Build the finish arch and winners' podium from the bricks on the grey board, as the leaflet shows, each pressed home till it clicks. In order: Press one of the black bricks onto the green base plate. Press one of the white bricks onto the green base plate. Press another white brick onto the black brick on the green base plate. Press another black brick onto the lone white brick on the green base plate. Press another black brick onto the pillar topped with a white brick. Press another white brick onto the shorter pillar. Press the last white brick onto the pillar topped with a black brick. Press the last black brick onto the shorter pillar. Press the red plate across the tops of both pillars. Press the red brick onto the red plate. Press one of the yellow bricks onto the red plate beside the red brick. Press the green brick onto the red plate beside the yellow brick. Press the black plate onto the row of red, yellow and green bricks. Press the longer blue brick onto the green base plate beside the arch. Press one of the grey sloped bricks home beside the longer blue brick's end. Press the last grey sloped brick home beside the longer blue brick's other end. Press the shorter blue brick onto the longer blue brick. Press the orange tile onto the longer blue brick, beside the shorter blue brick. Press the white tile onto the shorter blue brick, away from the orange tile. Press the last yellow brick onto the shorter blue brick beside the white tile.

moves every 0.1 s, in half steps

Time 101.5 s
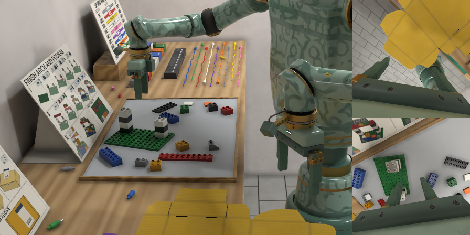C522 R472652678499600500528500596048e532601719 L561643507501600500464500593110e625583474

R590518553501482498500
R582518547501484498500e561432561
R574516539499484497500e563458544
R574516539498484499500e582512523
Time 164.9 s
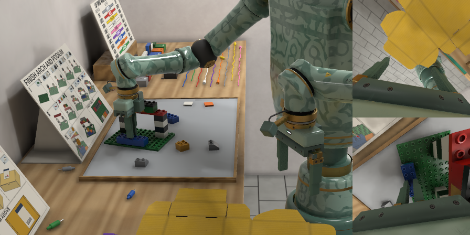C522 R462673644501600501541499591012e521620684 L561643507501600500464500593110e625583474

R502532501
R502538501
R502534501
hold
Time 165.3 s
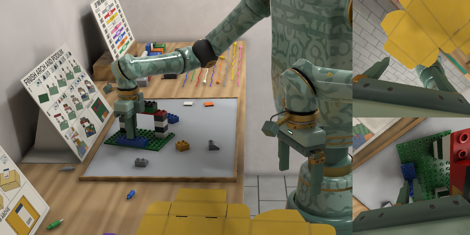C522 R462674644501600501541499591012e521620684 L562643507500600500464500593110e625583474

hold
R504518502
R504502502
R504494502
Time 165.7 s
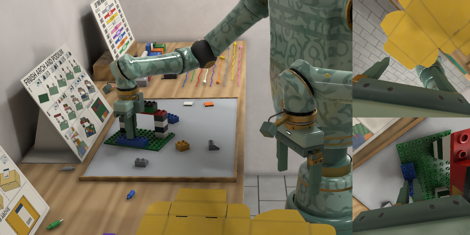C522 R462673644502600501541499591012e521620684 L561644507501600500464500593110e625583474

R504486500500498500536
R513480497500488500500
R522480495500476500500
R529484494500460500500
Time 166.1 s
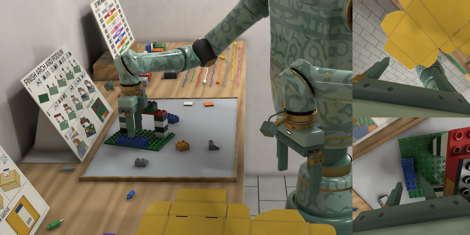C522 R466670644502600501528499596048e521620686 L561644507501600500464500593110e625583474

R534490494500448500500
R537494494502442501500
R536494491502440501500
R535496493500440500500
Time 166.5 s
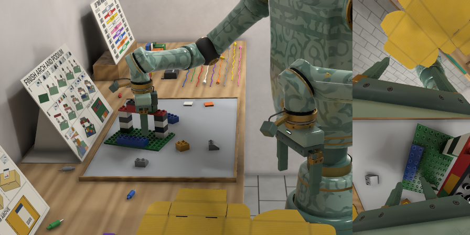C522 R474668642500600502484499599048e524620691 L561644507501600500464500593110e625583474

R535496493500440500500e514506512
R535496493500440500500e513508509
R535498493501440498500e513504511
R535498493503440499500e510502512
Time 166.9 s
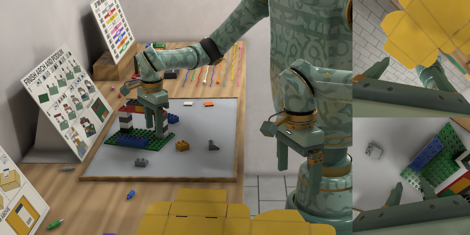C522 R481667641500600501446499584048e527621694 L561644507501600500464500593110e625583474

R535496493502442501500e512502512
R535496493500442500500e512502512
R536498491500440500500e511502510
R538498492500440500500e511502510
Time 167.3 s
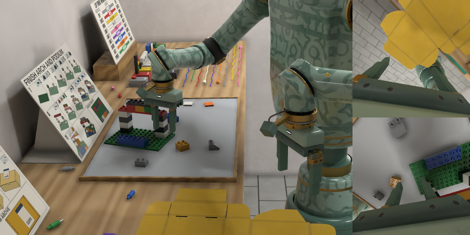C522 R488667639499600501414499552048e529621696 L561644507501600500464500593110e625583474

R537496494501440498500e512502508
R535498493503440499500
R536498491502442501500
R535498493500442500500
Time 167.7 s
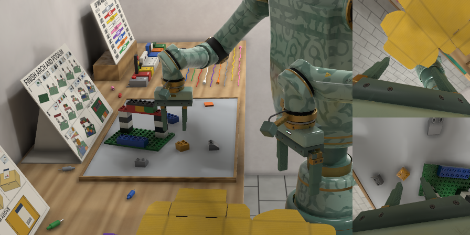C522 R497666637499600501400499503048e532622698 L561644507501600500464500593110e625583474

R535496493500440500500e510504507
R536496491500440500500e510506503
R536498491501440498500e510504503
R537498494503440499500e509504504
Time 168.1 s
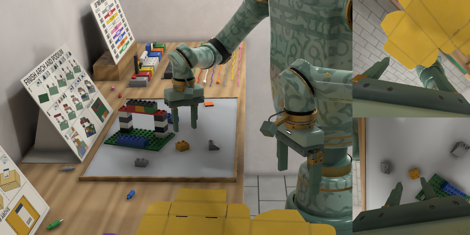C522 R505665635500600500410500457048e534622700 L561643507501600500464500593110e625583474

R537498494502442501500
R536498491500442500500
R536498491500440500500
R535500493502440501500e512506499
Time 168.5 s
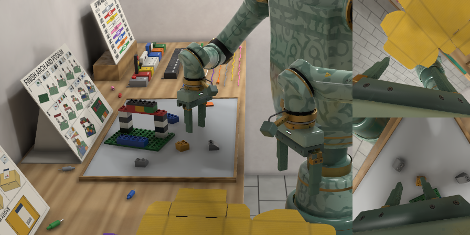C522 R513665634499600500438499422048e535623701 L561644507501600500464500593110e625583474

R535502493502440501500e513510497
R536504491501440498500e513510497
R537506494501442498500
R532510494502446501500
